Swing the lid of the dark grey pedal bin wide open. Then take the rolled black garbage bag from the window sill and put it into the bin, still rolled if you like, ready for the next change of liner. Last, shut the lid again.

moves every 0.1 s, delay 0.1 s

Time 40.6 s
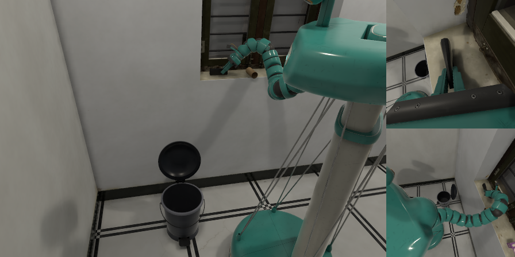C531 R545635646432573494492500600012e618618616

hold
hold
R500488498503500502500
R500477495505499503500
R500472481506497503500
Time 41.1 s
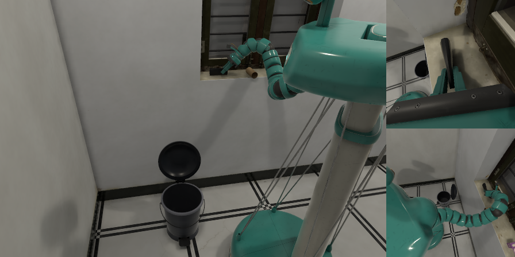C531 R545633646432573495492499600015e619618616

R499476464505494502500
R496484452504491500500e512492488
R492493447503490499500e506492488
R484500446502491498500
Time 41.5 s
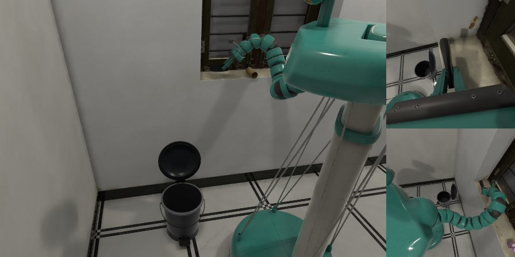C531 R544624634430571496485491598015e623613613

R478506448501492498500
R471508452500492500500
R466509457499493501500
R462511460499493501500
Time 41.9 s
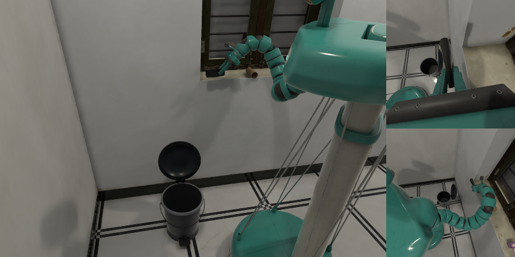C531 R536626614432573490473489596015e620613609

R461512462499494501500
R460514464497494501500
R459515466496495501500
R458516469495496501500
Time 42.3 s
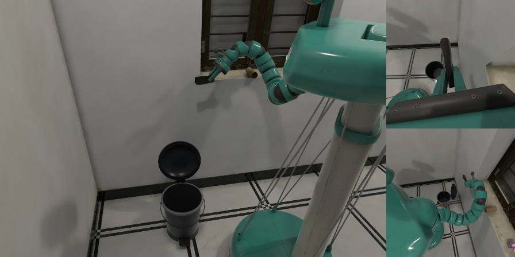C531 R519631598433572482465490593015e606618605

R458517471494496500500
R457519473494496499500
R457521475494497498500
R459523479494498498500
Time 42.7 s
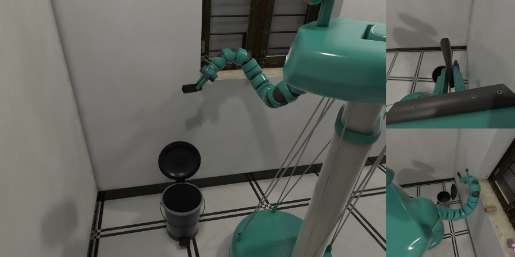C531 R502639586435570471459499591015e588626600

R463523483495499497500
R472518488497499497500
R481512491498499498500
R491506496
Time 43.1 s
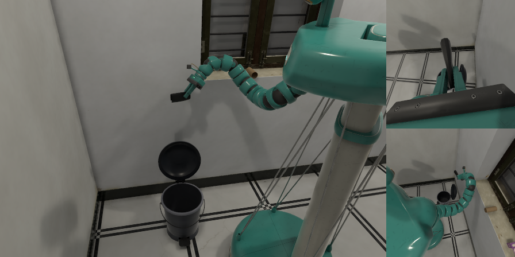C531 R486648579439570464456508589015e572631593

R497502499
hold
hold
R492506496500500498500
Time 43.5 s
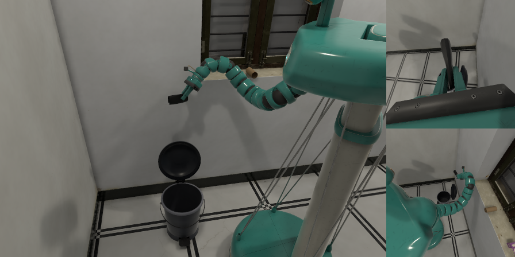C531 R484650578439570463456509589015e569632592

R482515493499500496500
R473525489498499494500
R469533488498498492500
R469541486499497490500
